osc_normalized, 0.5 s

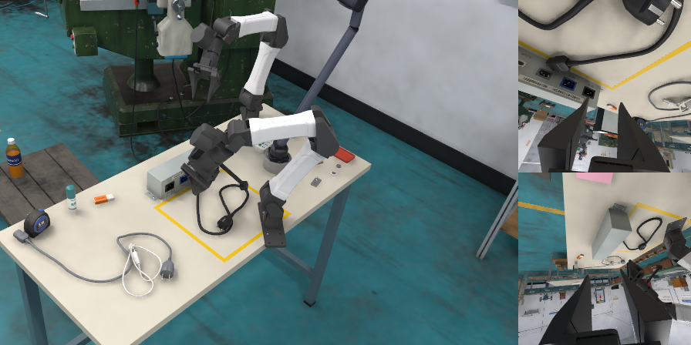R 286 -83 1073, 26 67 -70, -94 33 -3, 50. L 298 262 962, 50 -27 -82, 41 91 -5, 50. Camera 418 1539 2039, -18 -77 -61, -98 12 13

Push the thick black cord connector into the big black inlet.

[0.000, 0.000, 0.000, 0.000, 0.000, 0.000, -0.34, 0.011, -0.186, -0.039, -0.012, -0.051, -0.559, -0.32]
